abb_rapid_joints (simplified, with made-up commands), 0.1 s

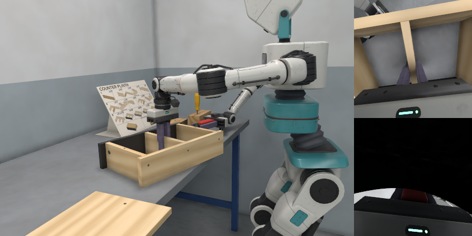R joints 41 67 -91 106 45 38 -173, 440 -132 66, 55 84 0, -84 55 1, 42. L joints 84 31 -91 81 -94 85 17, 536 173 51, 1 1 -100, 54 84 1, 18. Torso joints 318. Base. Camera 246 1254 420, 21 -95 -21, -98 -20 -3
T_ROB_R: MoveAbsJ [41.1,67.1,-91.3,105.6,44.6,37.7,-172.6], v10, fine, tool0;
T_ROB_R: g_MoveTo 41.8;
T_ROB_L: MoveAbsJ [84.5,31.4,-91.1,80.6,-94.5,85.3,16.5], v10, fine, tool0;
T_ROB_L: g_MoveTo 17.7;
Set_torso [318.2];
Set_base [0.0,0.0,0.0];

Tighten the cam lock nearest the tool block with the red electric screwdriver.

T_ROB_R: MoveAbsJ [40.2,66.2,-89.9,105.5,44.5,36.8,-172.7], v60, fine, tool0;
T_ROB_R: g_MoveTo 31.9;
T_ROB_L: MoveAbsJ [84.6,31.6,-90.8,81.4,-94.1,85.5,17.0], v40, fine, tool0;
T_ROB_L: g_MoveTo 0.2;
Set_base [0.1,0.0,0.0];
